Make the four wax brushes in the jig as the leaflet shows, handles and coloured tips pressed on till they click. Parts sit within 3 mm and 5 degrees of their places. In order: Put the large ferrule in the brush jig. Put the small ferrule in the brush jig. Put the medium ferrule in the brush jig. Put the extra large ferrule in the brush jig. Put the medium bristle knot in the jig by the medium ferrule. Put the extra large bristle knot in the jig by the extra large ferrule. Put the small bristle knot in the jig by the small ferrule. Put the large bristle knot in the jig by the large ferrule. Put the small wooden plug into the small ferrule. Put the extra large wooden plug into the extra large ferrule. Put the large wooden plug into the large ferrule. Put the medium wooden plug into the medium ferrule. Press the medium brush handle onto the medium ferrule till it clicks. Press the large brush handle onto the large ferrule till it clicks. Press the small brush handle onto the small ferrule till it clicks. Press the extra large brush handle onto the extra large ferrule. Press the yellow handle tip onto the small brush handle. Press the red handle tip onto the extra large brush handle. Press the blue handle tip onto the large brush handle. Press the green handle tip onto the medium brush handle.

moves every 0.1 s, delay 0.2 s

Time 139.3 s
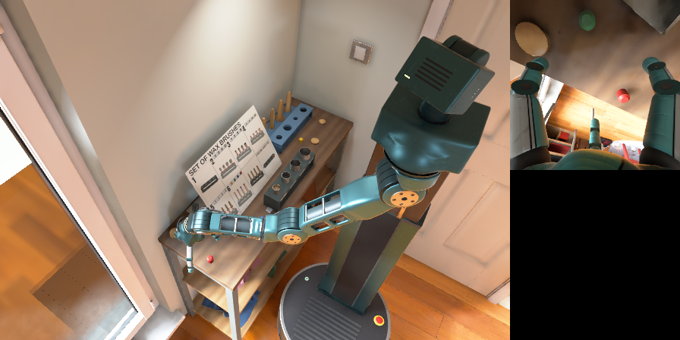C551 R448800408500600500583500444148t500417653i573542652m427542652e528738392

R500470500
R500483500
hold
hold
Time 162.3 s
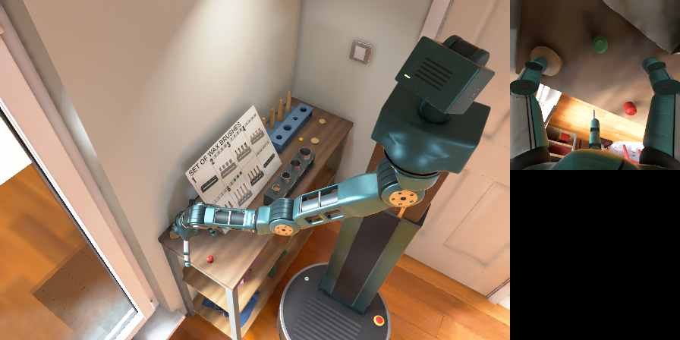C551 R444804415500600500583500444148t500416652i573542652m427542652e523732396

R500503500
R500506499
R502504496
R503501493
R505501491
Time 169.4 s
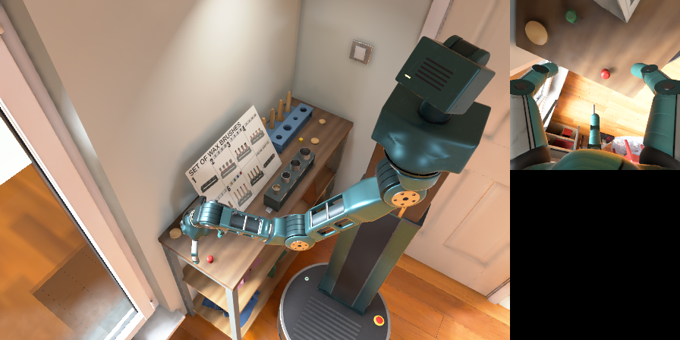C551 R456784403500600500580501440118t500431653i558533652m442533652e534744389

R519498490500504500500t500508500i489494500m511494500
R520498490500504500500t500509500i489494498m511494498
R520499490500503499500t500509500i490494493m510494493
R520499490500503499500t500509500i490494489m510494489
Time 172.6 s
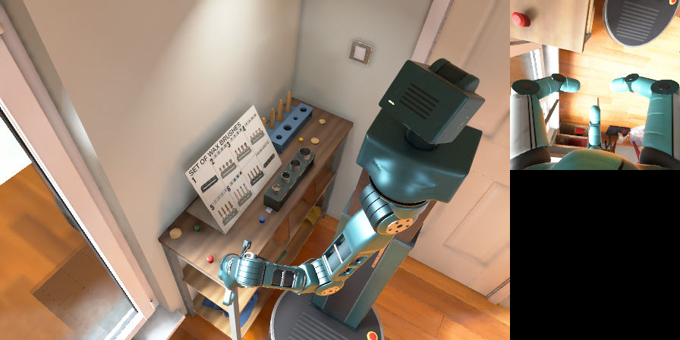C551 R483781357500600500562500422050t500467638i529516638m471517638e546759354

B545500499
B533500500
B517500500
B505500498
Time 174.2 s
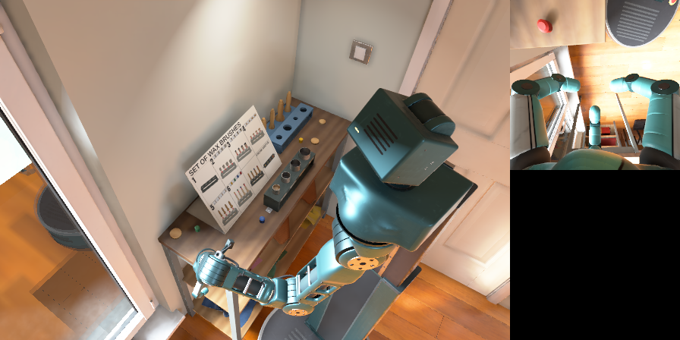C551 R469781372500600500533500406050t500467638i529516638m471517638e530759350

B500500413
B500500413
B500500414
B500500417
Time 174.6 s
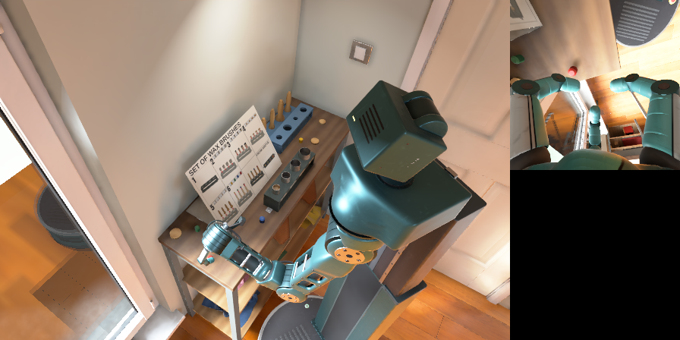C551 R474781393500600500512500401050t500467638i529516638m471517638e529759358

B500500421
B500500426
B500500432
B500500438
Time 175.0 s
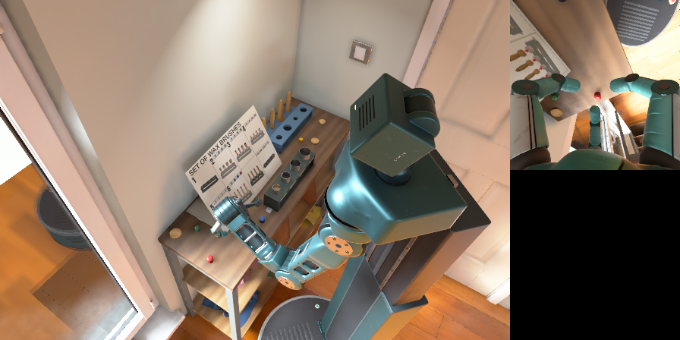C551 R485781414500600500488500401050t500467638i529516638m471517638e530759368

B500500446
B500500454
B500500464
R499500499 B500500473
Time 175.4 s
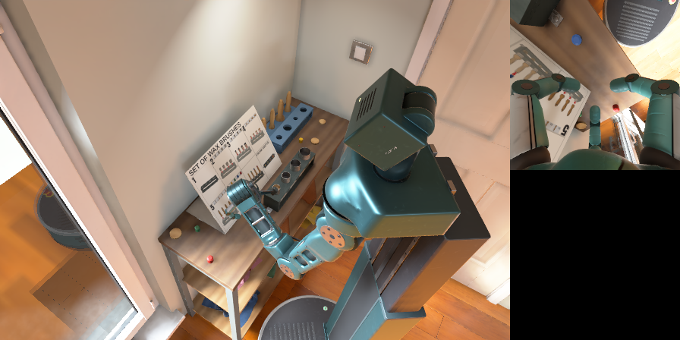C551 R497781430500600499469500405050t500467638i529516638m471517638e532759376

B500500483
R499500499500499500500
hold
hold
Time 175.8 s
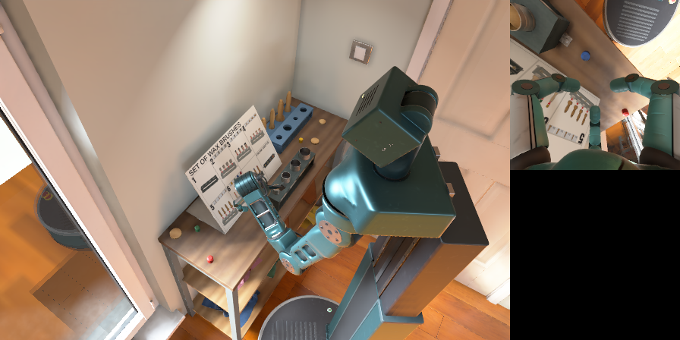C551 R502781435500600500462500407050t500467638i529516638m471517638e533759378

hold
hold
R492500496
R481500491501499500500
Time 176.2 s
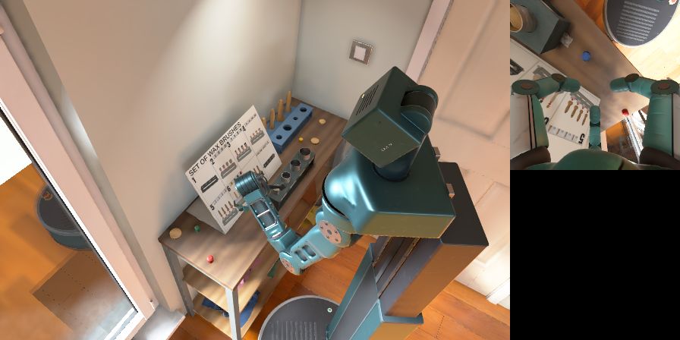C551 R502781435500600500463500407050t500467638i529516638m471517638e533759378

R466500485501497500500
R454500480501496500500
R445500476502496500500
R442499474502496500500
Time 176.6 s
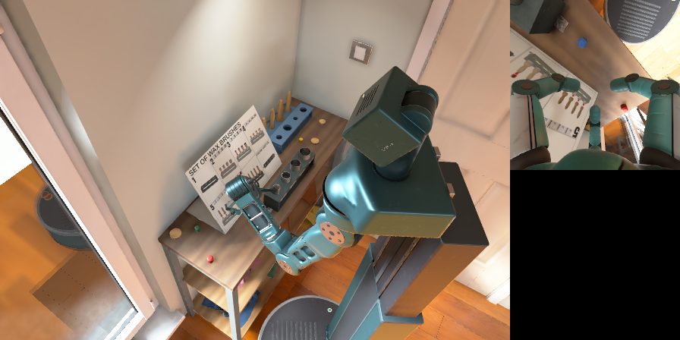C551 R490781429500600501466501406050t500467638i529516638m471517638e528758378

R440499473502496501500
R439500474502497501500
R438502479502496500500
R437504487501495500500
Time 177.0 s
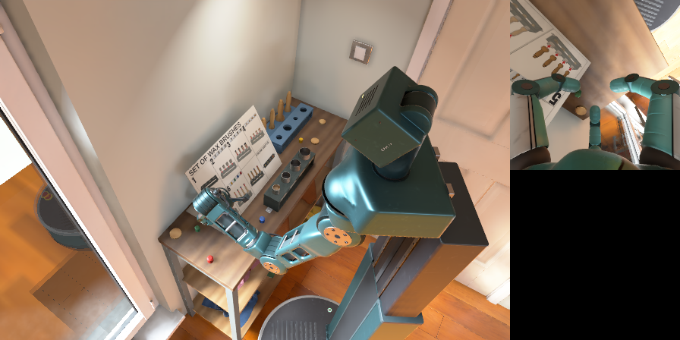C551 R468781420500600504470504405050t500467638i529517638m471517638e518754376

R437507500499493500500
R440510513498492501500
R448513522497490501500
R458516526497490501500
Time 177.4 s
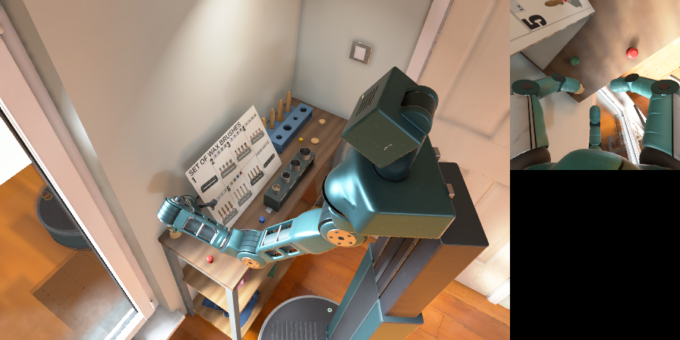C551 R443783417501600505478505403050t500467638i529517638m471517638e501745376

R473516520497491501500
R486514513498493501500
R495509506499495501500
R499503503
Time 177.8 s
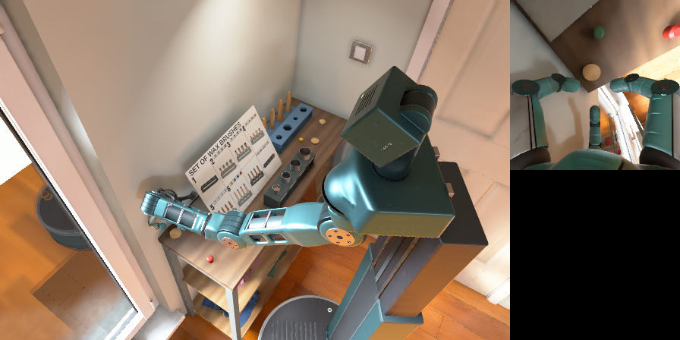C551 R428789425501600500491500400050t500467638i529517638m471517638e488730383

hold
hold
hold
hold
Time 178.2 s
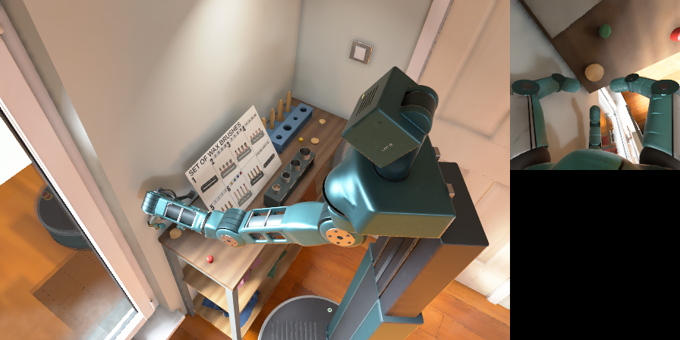C551 R427791426501600500494500400050t500467638i529517638m471517638e487729385

hold
R500501501
hold
R500500501
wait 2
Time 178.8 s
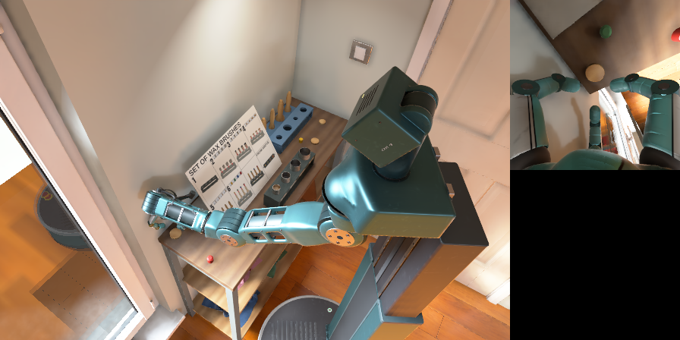C551 R427791426500600500494500400050t500467638i529517638m471517638e487729385

R500502500
R500509500e501510500
R500517500e501520500
R500523500e501526499
R499520500e500522500
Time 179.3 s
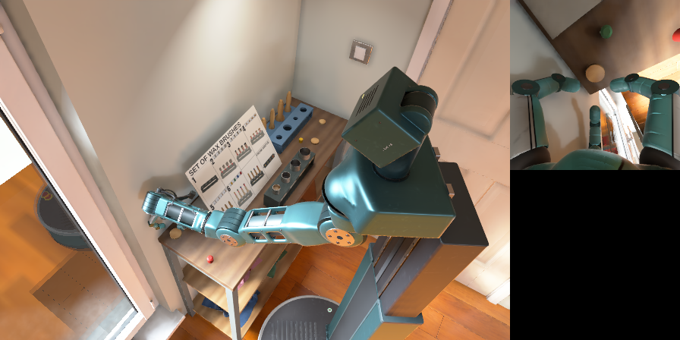C551 R427793426500600500494500400050t500467638i529517638m471517638e487733385

R500515500e500516500
hold
hold
hold
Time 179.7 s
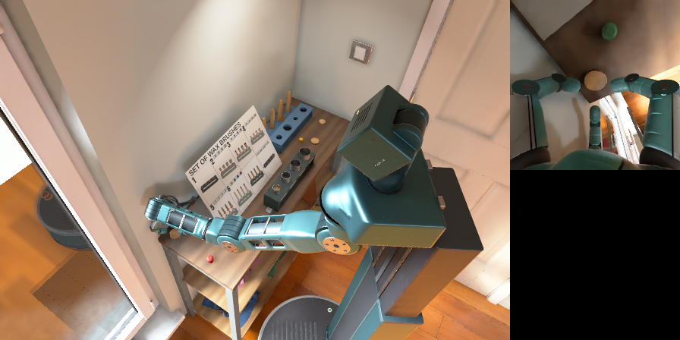C551 R427801427500600500494500400050t500467638i529517638m471517638e487739385

R500501500
hold
R500502500
R500508499
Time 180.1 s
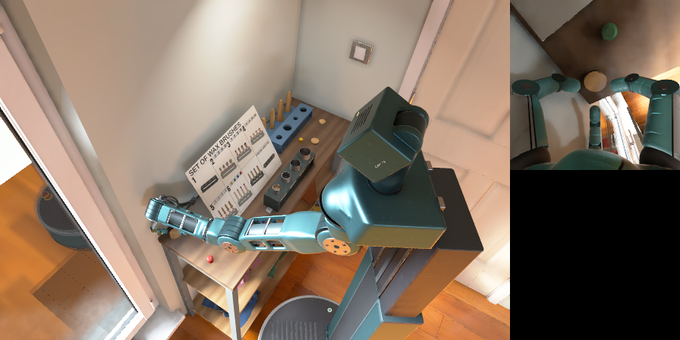C551 R427801426500600500494500400050t500467638i529517638m471517638e487739385

R501516499500500501500
R500520499
R500521500
R500517500
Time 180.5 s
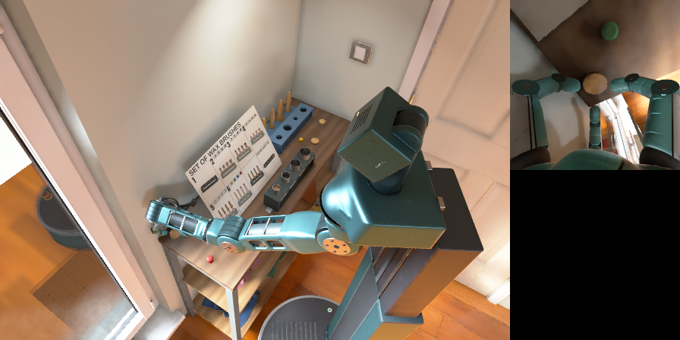C551 R427805426500600500494500400050t500467638i529517638m471517638e487739385

R500512500
R500505500
R500503499
hold
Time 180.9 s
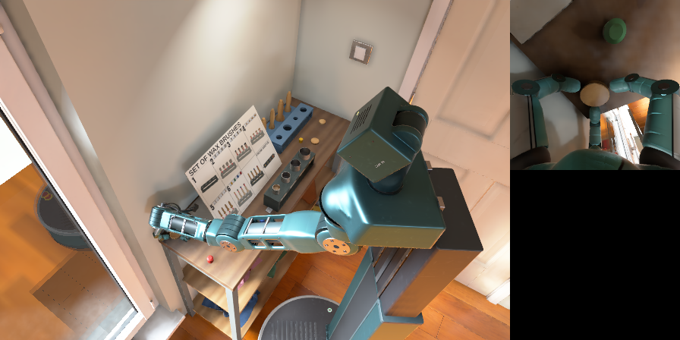C551 R427811426500600500494500400049t500468637i529517637m472516637e486737385

Rt500499500
Rt500502499i497498499m503498499
Rt500504499i495497499m504498499
hold
Ri496498500m504497500
Rt500497501i500500501m501500500
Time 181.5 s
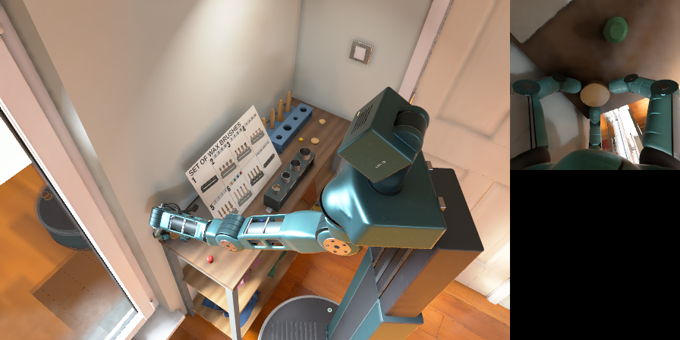C551 R427811426499600500494500400045t500469637i526515636m473515637e486737385

Rt500501500i495497498m505497498
Rt500505497i490494494m510494494
Rt500509496i487493492m513493492
R501499500500501500500i490494494m511493493
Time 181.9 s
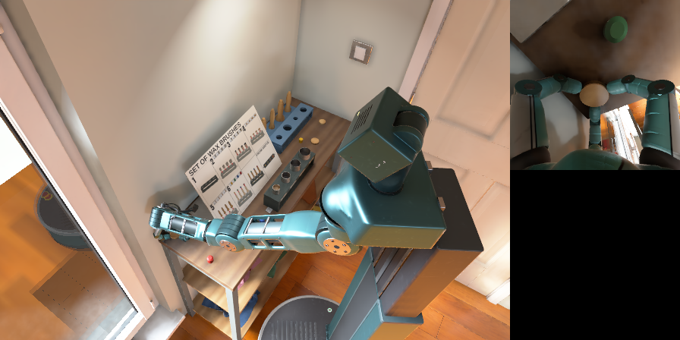C551 R427811426499600500494500400040t500470637i523514636m476514636e486737385

R501491499501502500500m511494494
R504481496503504500500
R512474490505506500500
R522472484506508500500
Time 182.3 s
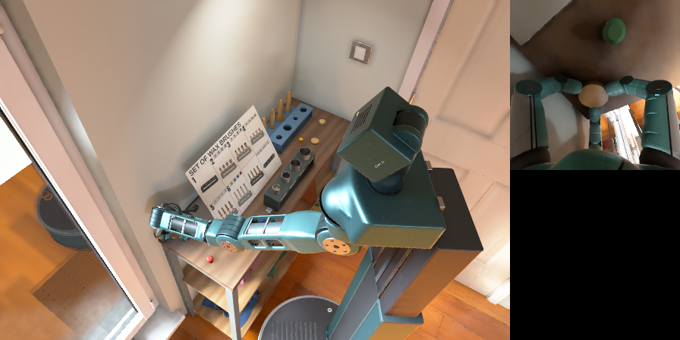C551 R427810426500600501493501400038t500470636i522513634m477513635e486738385

R531471481506509500500
R540471479505510500500
R549473482504510500500
R556475491504509501500
